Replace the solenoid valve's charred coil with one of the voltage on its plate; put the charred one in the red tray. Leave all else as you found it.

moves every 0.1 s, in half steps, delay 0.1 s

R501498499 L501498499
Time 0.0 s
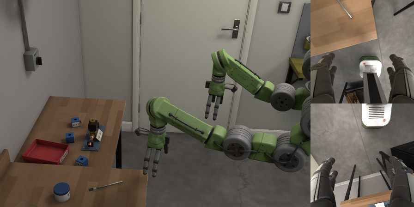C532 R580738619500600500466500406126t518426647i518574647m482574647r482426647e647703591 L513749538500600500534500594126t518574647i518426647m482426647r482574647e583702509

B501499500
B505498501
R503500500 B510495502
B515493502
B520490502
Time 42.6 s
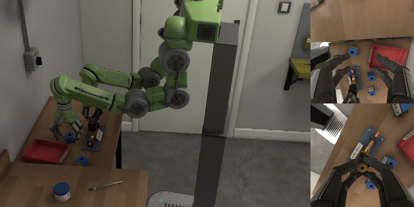C532 R436765629500600500423500436000t519495646i518507646m482506646r482495646e504723661 L418750574500600501401500513060t518538647i518462647m482462647r482538647e491710582

R501498501500392500500i500490496m500490496r500511495
R503498503500390500500t500507497i500489495m500488495r500513494
R503498503500388500500t500508497i500488495m500487495r500514494
R503498503500390500500i500487494m500486493r500515493
R504498501500390500500
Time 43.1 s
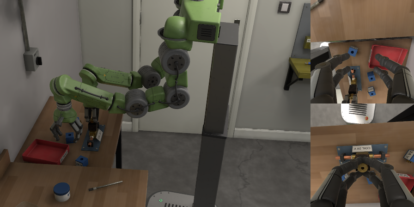C532 R436764629500600500513500401000t519496646i518507646m482506647r482495647e504721661 L418750574500600501401500513060t518538647i518462647m482462647r482538647e491710582

R504498501500390500500m500487493
R504498501500390500500m500487494
R504498501500390500500
R504498501500390500500
R503498503499390501500
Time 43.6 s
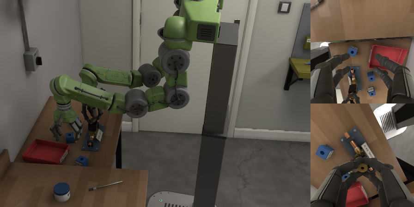C532 R436764629500600500592500460000t519496646i518507646m482506646r482495647e504718661 L418750574500600501401500513060t518538647i518462647m482462647r482538647e491710582

R503498503499390501500
R503498503500390500500
R503498503500390500500
R503498503500390500500
R503498503500390500500
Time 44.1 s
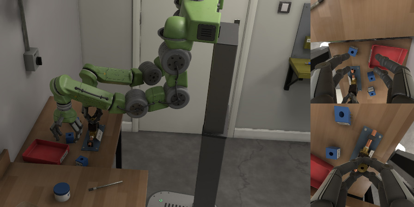C532 R436764629500600500582500558000t519497646i518504645m482506646r482495647e505715662 L418750574500600501401500513060t518538647i518462647m482462647r482538647e491710582

R501498501500390500500t499507496
R501498501499390501500
R503498503499390501500
R504498501500390500500
R503496500500390500500
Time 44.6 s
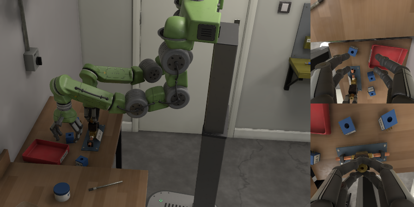C532 R436764629500600500492500600000t519496646i518504645m482506646r482495647e506711662 L418750574500600501401500513060t518538647i518462647m482462647r482538647e491710582

R503496503500392500500
R503498503500394500500
R503498503500410500500
R503498503500430500500
R503494503500460500500
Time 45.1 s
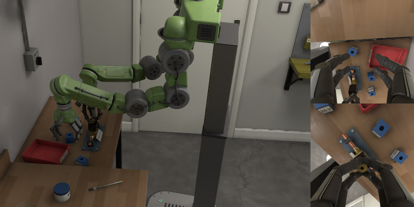C532 R436764629500600500416500554000t519497645i518504645m482506646r482495647e506708662 L418750574500600501401500513060t518538647i518462647m482462647r482538647e491710582

R503490503
Rt500506497i500491496m500488494r500513494
R503496500t500504498i500493497m500490495r500511495
hold
hold
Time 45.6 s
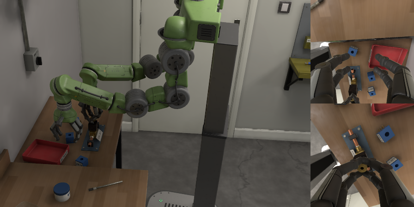C532 R436763629500600501410500544000t519496645i518504645m482506646r482495647e506707662 L418750574500600501401500513060t518538647i518462647m482462647r482538647e491710582

Rm500490496
hold
R503494503e499488501 Le497502500
R503482503499506501500e499482501 Le497504500
R501470507499514501500 L504498504
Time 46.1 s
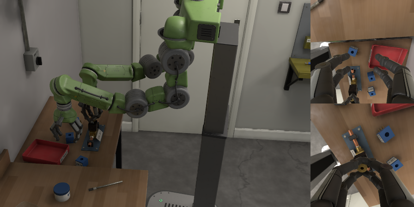C532 R436762629500600500411500545000t519496645i518504645m482506647r482495647e506705662 L418750574500600501401500513060t518538647i518462647m482462647r482538647e491710582

R501470527500524500500 L508500517
R498474549500532500500 L513500535497498500500
R497482571500536500500 L521504561
R495490581500538500500t500505498m500489495 L529506581500498500500
R495494583500540500500t500506497i500492496m500488494r500513494 L533508591500496500500
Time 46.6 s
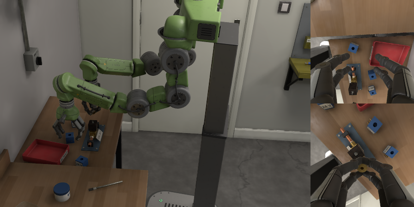C532 R435756640500600500426500567000t519496645i518504645m482506647r482495647e508704668 L421751584500600499401500512060t518538647i518462647m482462647r482538647e495712586

R495494583500540500500t500504498i500494497m500490495r500511495 L535508595500496500500
R494494582501538499500 L533508596501496499500
R494494582501538499500i500494498m500490496 L533508596501496499500
R494494582500538500500 L532510595
R495496581500538500500 L533510594500498500500
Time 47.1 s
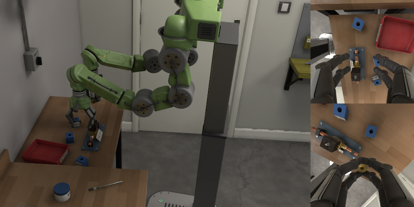C532 R433755663500600500455501589000t519497645i518504645m482506647r482495647e509705676 L429754609500600499400500509060t518538647i518462647m482462647r482538647e501716593

R497496579501538499500 L533512591503496500500
R495494575503536500500 L531518582503496500500
R495494558501526501500 L519526554
R498496538500518500500t499505498i500492497m500488495r500512495 L508528523500498500500
R500498517t499504498i500494497m500490495r500511495 L503518503
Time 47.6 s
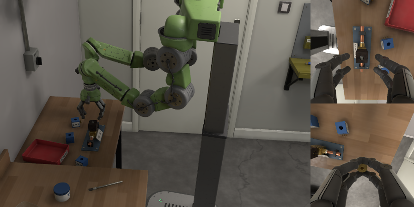C532 R432754682500600499484501599000t519497645i518504645m482506647r482495647e508705682 L436759629500600499400500506060t518538647i518462647m482462647r482538647e502721598

hold
R503496497501500501500
hold
R503498500m500490496
hold
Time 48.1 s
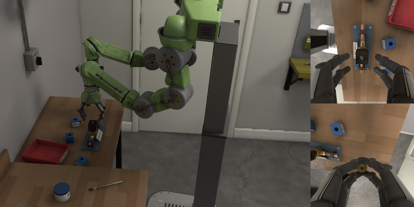C532 R432754683500600500486500599000t519496646i518504645m482506646r482495647e508706682 L436761629500600499400500506060t518538647i518462647m482462647r482538647e503721597

hold
hold
hold
hold
R503498497 L503500497
hold
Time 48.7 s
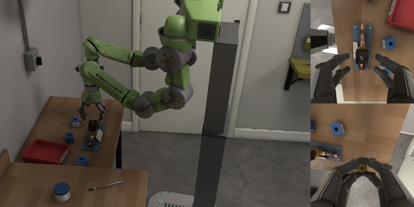C532 R432754683500600500486500599000t519496645i518504645m482506647r482495647e508706682 L436761629500600499400500506060t518538647i518462647m482462647r482538647e503721597

R503498497
L501498499
hold
hold
L503510500
L503520500t500497500i500503500m500503500r500497500
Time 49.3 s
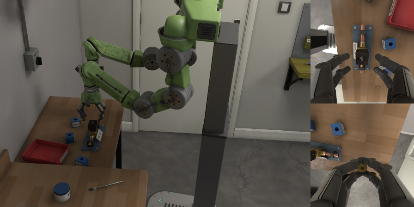C532 R432754682500600500486500599000t519496645i518504645m482506647r482495647e508706682 L436762629500600499400500506060t518538647i518462647m482462647r482538647e503722597

L503528500503498500500t500496499i500505499m500505499r500495499
L501530499t500489498i500515497m500515497r500485497
L501528499t500498500i500503500m500503500r500497500
L503524500t500502501i500497501m500497501r500503501
L503514500
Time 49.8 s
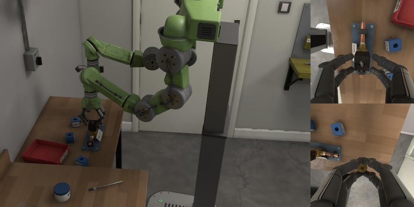C532 R432754682500600500486500599000t519496645i518504645m482506647r482495647e508706682 L436769629500600500400500505047t518533646i518469646m482469646r482531646e504726597

hold
hold
Lt500497500i500503500m500503500r500497500
Lt500491500i500508500m500508500r500491500
Lt500497500i500503500m500503500r500496500
Lt500491498i500513497m500513497r500486497
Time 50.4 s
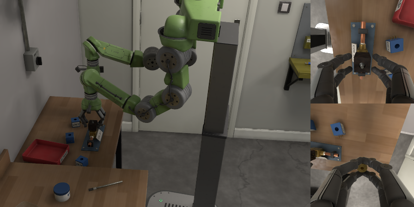C532 R432754682500600500486500599000t519496645i518504645m482506647r482495647e508706682 L436770629500600500400500505043t518529647i518470646m482470646r482529647e504726596

Lt500496500i500503500m500503500r500496500
Lt500496501i500504501m500504501r500500501
Lt500494499i500508499m500509499r500491498
Lt500487495i500521493m500521493r500478492
Lt500482493i500526490m500526490r500472489
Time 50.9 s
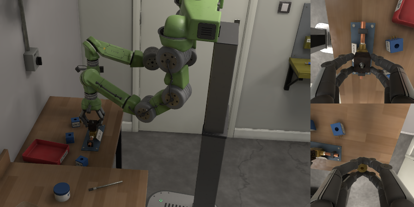C532 R432754682500600500486500599000t519496645i518504645m482506647r482495647e508706682 L436770629500600500400500505035t518525647i518475647m482475647r482525647e504726597

Lt500485494i500522491m500522491r500476491
Li500522492m500522492
hold
Lt500484494i500523491m500523491r500475490
L503494500t500483494i500525491m500525491r500473490e493508504
L503482500i500525490m500525490
L501466499
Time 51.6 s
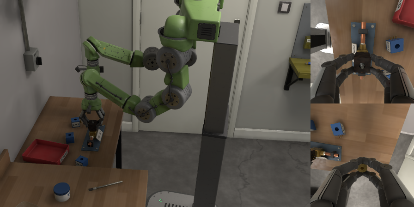C532 R432754682500600500486500599000t518496645i518504645m482506647r482495647e508706682 L436770629500600500400500505033t518525646i518476646m482476646r482525646e504727597

L501452499
L501446499
L496442496
L487444487499502499500
L463464466499504499500
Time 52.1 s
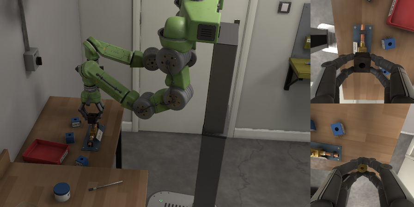C532 R432754682500600500486500599000t518496645i518504645m482506647r482495647e508706682 L435757628500600500400500505033t518525646i518476646m482476646r482524646e501719597

L438486443500504500500
L424502432499506501500
L421508429499506501500
L425514430501506501500
L427522432500506503500
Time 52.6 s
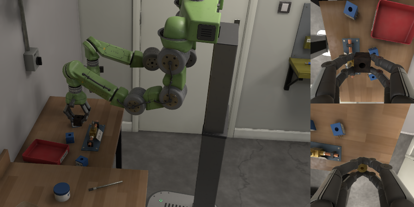C532 R432754682500600500486500599000t518496645i518504645m482506647r482495647e508706682 L417755612501600500400501510033t518525646i518476646m482476646r482524646e487715594

L430530435500506503500
L431536436500506503500
L434540439500506503500
L440540444500504503500
L452530457500504503500
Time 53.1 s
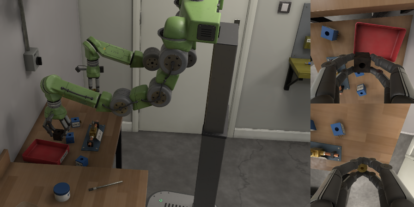C532 R432754682500600500486500599000t518496645i518504645m482506647r482495647e508706682 L398765595501600500401501515033t518525646i518476646m482476646r482524646e472713589

L469518472
L487508487
L499500499
hold
hold
